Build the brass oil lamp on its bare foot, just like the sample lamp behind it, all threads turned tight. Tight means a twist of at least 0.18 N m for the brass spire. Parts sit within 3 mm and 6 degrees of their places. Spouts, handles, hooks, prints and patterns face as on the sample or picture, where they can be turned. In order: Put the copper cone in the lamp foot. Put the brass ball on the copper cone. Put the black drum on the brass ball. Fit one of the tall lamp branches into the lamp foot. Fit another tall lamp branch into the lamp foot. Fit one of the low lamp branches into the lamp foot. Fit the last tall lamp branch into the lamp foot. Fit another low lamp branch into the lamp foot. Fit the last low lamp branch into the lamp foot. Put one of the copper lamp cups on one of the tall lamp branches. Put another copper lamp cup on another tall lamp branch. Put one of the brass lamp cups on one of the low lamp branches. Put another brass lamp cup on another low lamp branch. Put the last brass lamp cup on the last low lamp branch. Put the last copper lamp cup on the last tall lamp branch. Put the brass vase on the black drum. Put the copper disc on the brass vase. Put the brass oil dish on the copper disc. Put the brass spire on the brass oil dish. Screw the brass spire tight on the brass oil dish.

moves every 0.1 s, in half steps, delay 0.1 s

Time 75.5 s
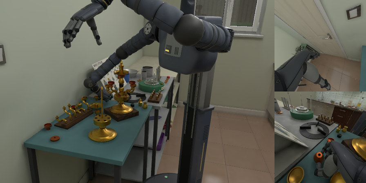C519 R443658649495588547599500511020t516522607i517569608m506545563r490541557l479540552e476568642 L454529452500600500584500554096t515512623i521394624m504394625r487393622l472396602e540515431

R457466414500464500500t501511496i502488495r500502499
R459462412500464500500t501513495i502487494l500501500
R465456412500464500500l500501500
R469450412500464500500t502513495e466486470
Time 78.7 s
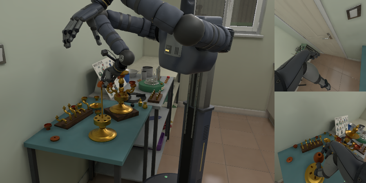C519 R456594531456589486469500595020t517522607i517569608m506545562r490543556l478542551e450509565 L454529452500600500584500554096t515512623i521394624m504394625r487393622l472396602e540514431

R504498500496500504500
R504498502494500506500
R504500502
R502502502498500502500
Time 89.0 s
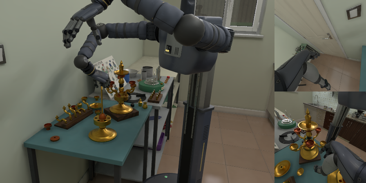C519 R451607573497588547600501505028t515517624i515577625m506544574r490540567l478539560e447532614 L454529452500600500584500554096t515512623i521394624m504394625r487393622l472396602e540514431

R480500526498538500500
R482500526498538500500e512494536
R482500526500538500500
R480502526500538502500
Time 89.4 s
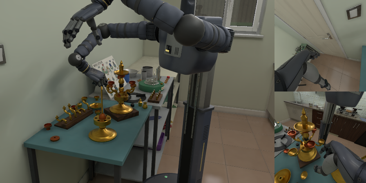C519 R446607579512589545596500473028t515517624i515577625m506544574r490540567l478539560e449531622 L454529452500600500584500554096t515512623i521394624m504394625r487393622l472396602e540515431

R480504526500538502500
R480506526500538500500
R480506526500538500500
R480506526498538500500
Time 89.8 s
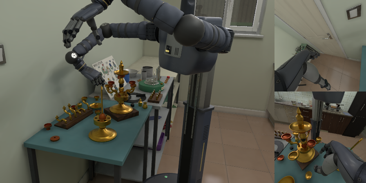C519 R442608584524589540585501447028t515517624i515577625m506544574r490540567l478539560e453532629 L454529452500600500584500554096t515512623i521394624m504394625r487393622l472396602e540515431

R480506526498538500500
R480508528500538502500
R480510526500538502500
R482510526500538500500
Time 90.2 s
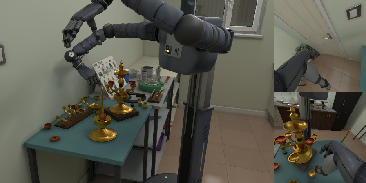C519 R438610590534589530566501425028t515517624i515577625m506544574r490540567l478539560e457533636 L454529452500600500584500554096t515512623i521394624m504394625r487393622l472396602e540515431

R480512526500538500500
R480512526500538502500
R480512526500538502500
R480512526500538502500
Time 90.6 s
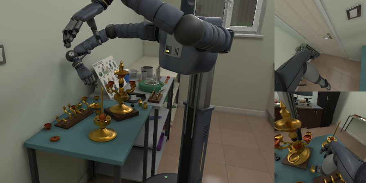C519 R434612595541589520542501409028t515517624i515577625m506544574r490540567l478539560e460534641 L454529452500600500584500554096t515512623i521394624m504394625r487393622l472396602e540515431

R480514526500538500500
R480516526498538500500
R480518526498538502500
R480518526500538502500e514494516
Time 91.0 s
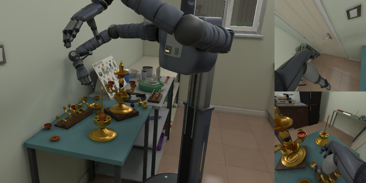C519 R430615599544589508518500402028t515517624i515577625m506544574r490540567l478539560e464535645 L454529452500600500584500554096t515512623i521394624m504394625r487393622l472396602e540515431

R480516526500538500500
R478516526500538502500
R480520526500538502500
R480520526500538502500
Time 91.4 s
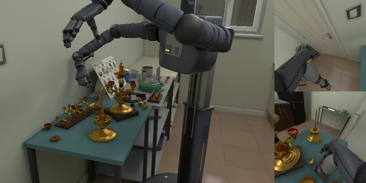C519 R425619604544590496489501401028t515517624i515577625m506544574r490540567l478539560e467535648 L454529452500600500584500554096t515512623i521394624m504394625r487393622l472396602e540514431

R480522524500538500500
R480522524500538500500
R480522524500538502500
R482522524502538502500
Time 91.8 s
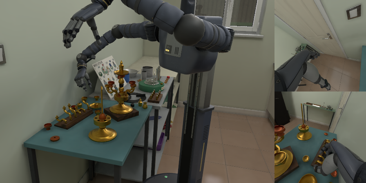C519 R421624609541590483462500408028t515517624i515577625m506544574r490540567l478539560e470535651 L454529452500600500584500554096t515512623i521394624m504394625r487393622l472396602e540514431

R484520522502534500500
R484518518500530500500
R484518516500528502500
R486520518500528502500
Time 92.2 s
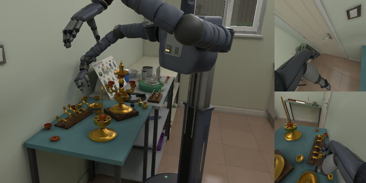C519 R416629614535590473438501421028t515517624i515577625m506544574r490540567l478539560e472537653 L454529452500600500584500554096t515512623i521394624m504394625r487393622l472396602e540514431

R486518516500526502500
R486518518500528500500
R484520518500530500500
R484524520502532502500
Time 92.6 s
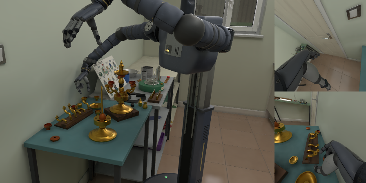C519 R413632617529590468425501434028t515517624i515577625m506544574r490540567l478539560e476541656 L454529452500600500584500554096t515512623i521394624m504394625r487393622l472396602e540514431

R482526522502536502500
R480526522500538500500
R480528522500538500500
R480530522500538502500
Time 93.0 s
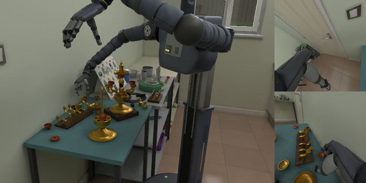C519 R408639622518590461409501459028t515517624i515577625m506544574r490540567l478539560e480545657 L454529452500600500584500554096t515512623i521394624m504394625r487393622l472396602e540514431

R480530520502538502500e516530504
R480532520502536500500e516534500
R480538518500536500500e514540496
R484544516500532500500e514544492
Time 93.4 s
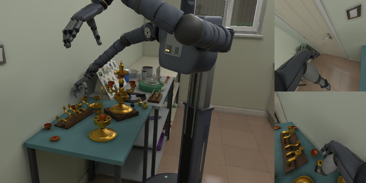C519 R404645625508590458402501482028t515517624i515577625m506544574r490540567l478539560e484552658 L454529452500600500584500554096t515512623i521394624m504394625r487393622l472396602e540514431

R488542510502520502500
R494532506502508502500
R500518502500502500500
hold
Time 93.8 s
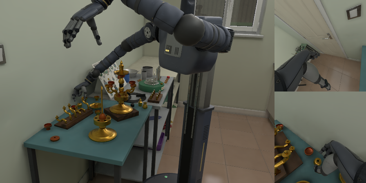C519 R401653627502591458400500495028t515517624i515577625m506544574r490540567l478539560e485560655 L454529452500600500584500554096t515512623i521394624m504394625r487393622l472396602e540514431

hold
hold
hold
R498508500
R498518500e506526488
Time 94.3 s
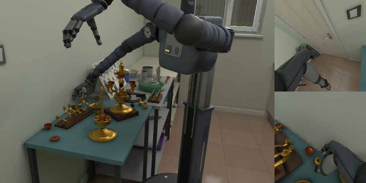C519 R401654627503591458400500495028t515517624i515577625m506544574r490540567l478539560e485560655 L454529452500600500584500554096t515512623i521394624m504394625r487393622l472396602e540514431

R498526498500500502500e508536484
R500528500e506534484
R500524500e504528486
R500518500e504522488
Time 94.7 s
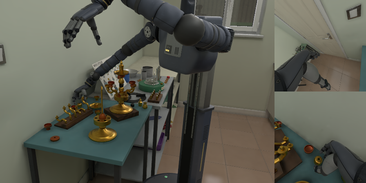C519 R401659627502591458400500495028t515517624i515577625m506544574r490540567l478539560e486567652 L454529452500600500584500554096t515512623i521394624m504394625r487393622l472396602e540514431

R500510500e502514492
Re502504496
hold
Rt500504500i500496500
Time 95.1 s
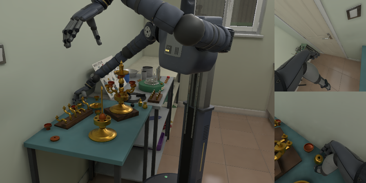C519 R401661627502591458400500495028t515517624i515577625m506544574r490540567l478539560e486569650 L454529452500600500584500554096t515512623i521394624m504394625r487393622l472396602e540514431

Rt500505500
Ri500496500
Rt500504500i500496500
Ri500496500
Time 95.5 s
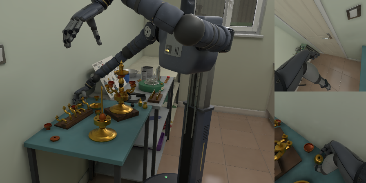C519 R401661627502591458400500495022t515521624i515573625m506544574r490540567l478539560e486569650 L454529452500600500584500554096t515512623i521394624m504394625r487393622l472396602e540514431

Rt500498500i500496500
Ri500496500
Ri500496500
Rt500500501i499500500
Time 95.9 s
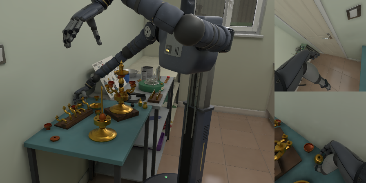C519 R401661627502591458400500495021t515520624i515568625m506544574r490540567l478539560e486569650 L454529452500600500584500554096t515512623i521394624m504394625r487393622l472396602e540514431

Rt500506500i500496499m500500499r500500499l501500499
Rt501514498i502489497m500500497r500500497l501500497
Rt502521495i503481495
Ri503481494m500500497r500500497l501500497
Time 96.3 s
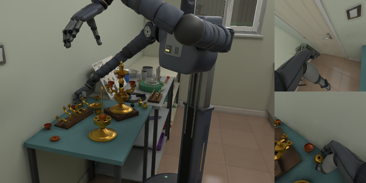C519 R401661627502591458400500495016t515523624i516566625m507544572r490540564l479539558e486569650 L454529452500600500584500554096t515512623i521394624m504394625r487393622l472396602e540514431

Rt501520495i502481494m500500497r500500497l501500497
Rm500500497
Rm500500497r500500497l500500498
Rm500500497l500500498
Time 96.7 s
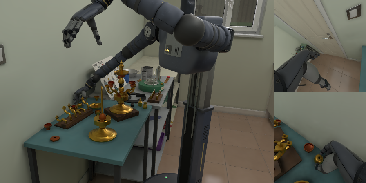C519 R401661627502591458400500495016t515523624i515565625m507544568r491540560l479539554e486569650 L454529452500600500584500554096t515512623i521394624m504394625r487393622l472396602e540514431

R500498500m500500497r499500497l500500498
R500484500
R502468498500498500500t502520494m500500497r500501498l500501499e506476520
R504452496500490500500e506468524
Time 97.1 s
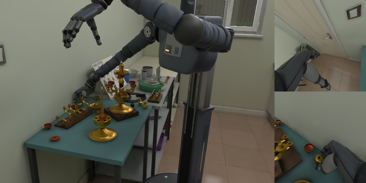C519 R401658627502591458400500494016t515524624i515566625m507544565r490540558l479540552e487566653 L454529452500600500584500554096t515512623i521394624m504394625r487393622l472396602e540514431

R508446492500480500500
R510450486500470500500t502520495m500501499r499501499l500501499
R514460482500464500500
R514464480500462500500
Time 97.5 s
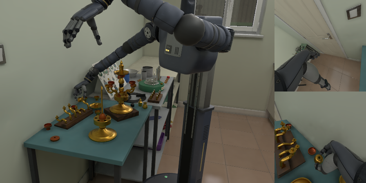C519 R404648625510591459403500475016t515524624i515566625m507545563r490541557l478541551e487561656 L454529452500600500584500554096t515512623i521394624m504394625r487393622l472396602e540514431

R514464478500462500500r500501499l500501499
R516464476500462500500
R518464476500460498500
R518464476500460498500
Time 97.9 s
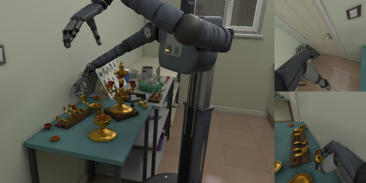C519 R408641620522591464415500448016t515524624i515566625m507545563r490542556l478542551e484558656 L454529452500600500584500554096t515512623i521394624m504394625r487393622l472396602e540514431

R516464474500462500500
R516466472498462500500
R518464472500462500500
R520464470500462500500
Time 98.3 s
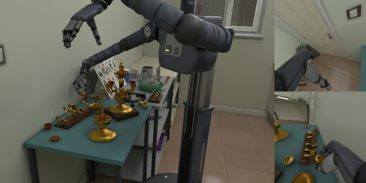C519 R412632614532591473435500424016t515524624i515566625m507545563r490542556l478542551e481556654 L454529452500600500584500554096t515512623i521394624m504394625r487393622l472396602e540514431

R520464468500462500500
R520464464500462498500
R520464464500462498500e480492488
R520466464500462500500
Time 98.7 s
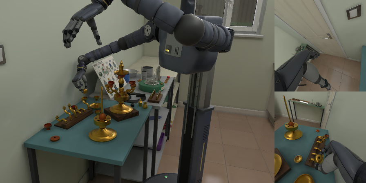C519 R416626608538591482456500410016t515524624i515566625m507545563r490542556l478542551e478554652 L454529452500600500584500554096t515512623i521394624m504394625r487393622l472396602e540514431

R520466462498462500500
R524466460498462500500
R524464458500462500500
R524464456500462500500
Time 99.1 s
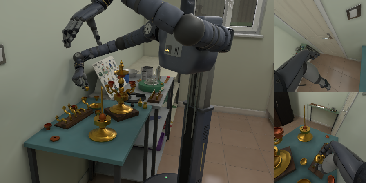C519 R421619600541591493484500401016t515524624i515566625m507545563r490542556l478542551e474555649 L454529452500600500584500554096t515512623i521394624m504394625r487393622l472396602e540514431

R525466454500462498500
R525466454500462498500
R525466452500462500500
R527466450500462500500e476502474
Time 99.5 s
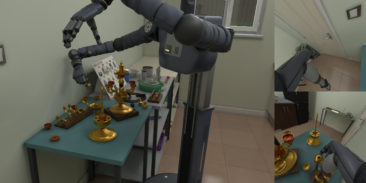C519 R426612591542591505512500401016t515524624i515566625m507545563r490542556l478542551e470557644 L454529452500600500584500554096t515512623i521394624m504394625r487393622l472396602e540514431

R529466448500462500500e474502472
R529464446500462500500e476508468
R531466444500462500500e476514462
R531466442500462498500e474514456
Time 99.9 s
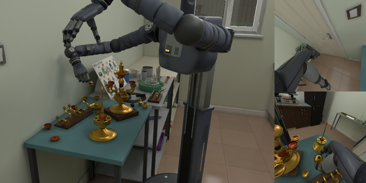C519 R432605580538591517540500408016t515524624i515566625m507545563r490542556l478542551e465558637 L454529452500600500584500554096t515512623i521394624m504394625r487393622l472396602e540514431

R531466440500462498500
R531466438500462500500
R533466436500462500500e471494450
R535466434500462500500e467480450
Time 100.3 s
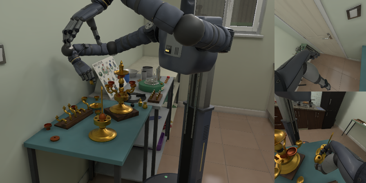C519 R440597565531591529567501426016t515524624i515566625m507545563r490542556l478542551e459560626 L454529452500600500584500554096t515512623i521394624m504394625r487393622l472396602e540514431

R535466432500464500500e465476446
R537468430498464498500e465476440
R537466428498462498500e467472434
R537466424500462500500e467466426
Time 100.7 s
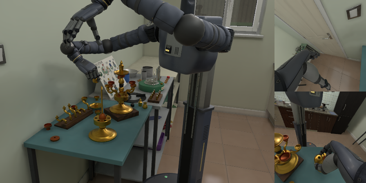C519 R447590550522591536585500448016t515524624i515566625m507545563r490542556l478542551e451554613 L454529452500600500584500554096t515512623i521394624m504394625r487393622l472396602e540514431

R537468422500464500500e469458422
R537470424500464500500e473454416
R537472428500466500500e481456418
R531484438498472500500e489466430
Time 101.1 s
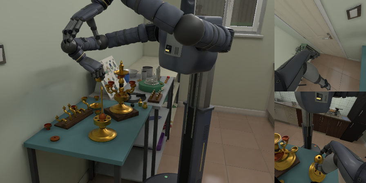C519 R454584537513591540595500469016t515524624i515566625m507545563r490542556l478542551e446545596 L454529452500600500584500554096t515512623i521394624m504394625r487393622l472396602e540514431

R523498454498480500500e493474442
R512512474500490500500e496482466
R504520492500496500500e498486486
R502516500e500494500
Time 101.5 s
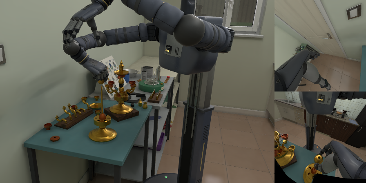C519 R457586530509591541598500479016t515524624i515566625m507545563r490542556l478542551e445541587 L454529452500600500584500554096t515512623i521394624m504394625r487393622l472396602e540514431

Re500498502
R500500500
hold
R500500500
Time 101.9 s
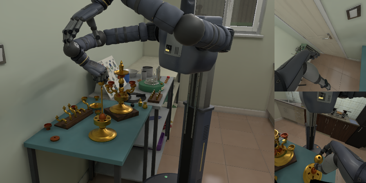C519 R457587530509591541598500479016t515524624i515566625m507545563r490542556l478542551e445541588 L454529452500600500584500554096t515512623i521394624m504394625r487393622l472396602e540514431

R500504500500500498500
R500508502
R502512500
R502514500
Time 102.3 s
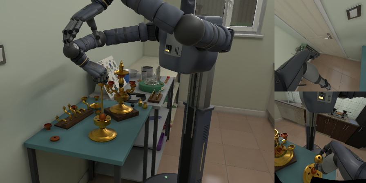C519 R457589530510591541598499479016t515524624i515566625m507545563r490542556l478542551e445542587 L454529452500600500584500554096t515512623i521394624m504394625r487393622l472396602e540514431

R502518500
R500524500
R500540500
R500554500
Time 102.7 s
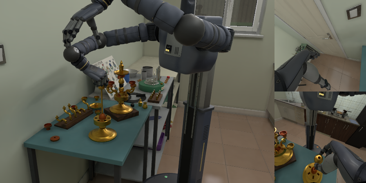C519 R457597530510591541598499479016t515524624i515566625m507545563r490542556l478542551e445545587 L454529452500600500584500554096t515512623i521394624m504394625r487393622l472396602e540514431

R500564500e506524494
R500566500e506524490
R500568500e508528488
R500568500e510530490
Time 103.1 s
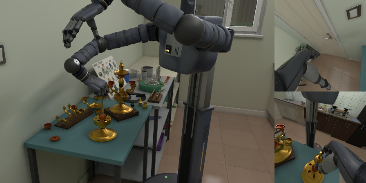C519 R457612530510591541598499479016t515524624i515566625m507545563r490542556l478542551e447550585 L454529452500600500584500554096t515512623i521394624m504394625r487393622l472396602e540514431

R502568500e510530486
R502566500e510528484
R500556498
R500544500
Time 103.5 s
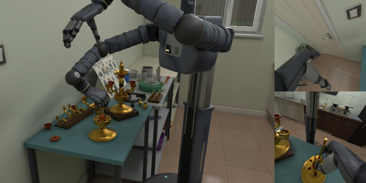C519 R457624530510591541598499479016t515524624i515566625m507545563r490542556l478542551e449557582 L454529452500600500584500554096t515512623i521394624m504394625r487393622l472396602e540514431

R500528500
R500518500
R500508500
hold
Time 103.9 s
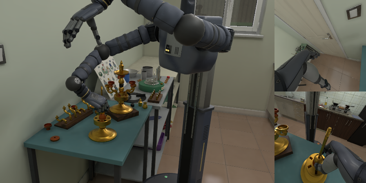C519 R457628530510591541598499479016t516524624i515565625m507545563r490542556l478542551e450559581 L454529452500600500584500554096t515512623i521394624m504394625r487393622l472396602e540514431

hold
hold
R500502500t500510498i501490498 L510508494500504500500
R500498498t499500500i500499500 L524516490500512500500
R498492488t500498500i500501500 L546528481500520500500
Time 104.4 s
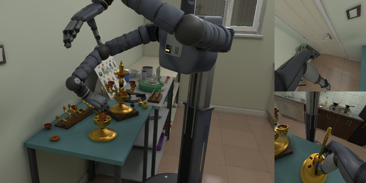C519 R457628530510591541598499479018t516523624i515566625m507545563r490542556l478542551e450559581 L456531451500600500586500551096t515512623i521394624m504394625r487393622l472396602e543516428

R496486478t500497500i500502500 L562538473500528500500
R492476464500502500500t500497500i500503500 L574548467500532500500
R490468458500504500500t500493500i500509500m500499503r500499502l500499501 L580552467502536500500
R484460462500514500500t500495500m500499507r500497503l501497503 L582552467502536500500
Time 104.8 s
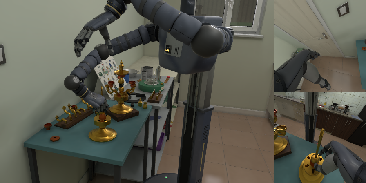C519 R455623523510591541597499477024t516518625i515571625m507545564r490542556l478542551e451557575 L471540445500600500595500530096t515512623i521394624m504394625r487393622l472396602e560526419

R480456470500524500500m500498507r500499506l500499504 L580550469500536500500
R476454480500530500500t499500500m500500506r500500504l500499503 L580550471500536498500
R476456486500534500500m499500505r500500503l501499505e488476518 L580552469500536498500
R476456488500536502500r500500502 L580552467500536500500
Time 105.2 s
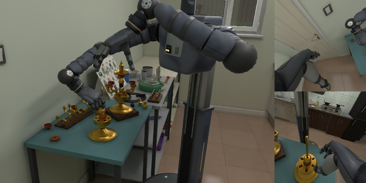C519 R451615518518591539592499461029t515516624i515577625m507543571r490540562l478540555e449553575 L487550439500600500600500507096t515512623i521394624m504394625r487393622l472396602e583533415

R478454488500536502500m500500502r500500502l501500504 L578552467500536500500
R478454488500536500500r500500502l500500502 L576548469500534498500
R478456488500536500500r500500502 L568542473500532498500
R478456488500534500500r500500502 L550532481500524500500
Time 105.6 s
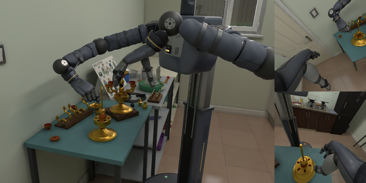C519 R446604515527591532576500435029t515516625i515577625m506543574r490540565l479539559e447549581 L505562431500600500598500478096t515512623i521394624m504394625r487393622l472396602e604535416

R476456488500534500500 L532522486502516500500
R476456488500536500500 L514510494
R478458488500534500500 L504504498
R482464490500528500500e494478522
